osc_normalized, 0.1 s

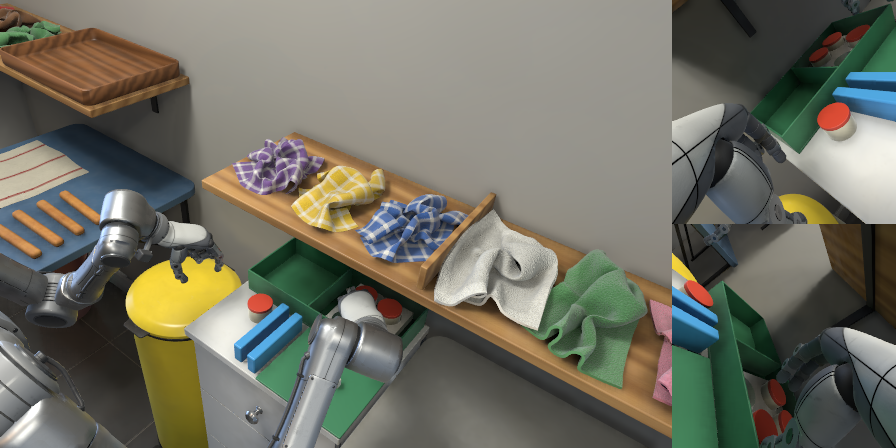R 650 -330 849, 47 16 -87, 43 82 38, 59, tips 12 13 134, 25 88 135, 6 88 136, -11 43 71. L 522 18 839, 11 -1 -99, -95 30 -10, 38, tips 13 -13 134, 17 -88 136, 7 -47 80, -11 -43 70. Base. Camera 57 -743 1637, 62 51 -60, 68 -73 7

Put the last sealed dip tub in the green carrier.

[-0.085, -0.011, 0.009, -0.030, -0.008, 0.028, -0.14, 0.000, 0.000, 0.000, 0.000, 0.000, 0.000, 0.000, 0.000, 0.000, 0.000, 0.000, 0.000, 0.047, -0.071, 0.001, 0.003, -0.016, -0.055, 0.19, 0.000, 0.000, 0.000, 0.000, 0.000, 0.000, 0.000, 0.000, 0.000, 0.000, 0.000, 0.000, 0.000, 0.000, 0.000]
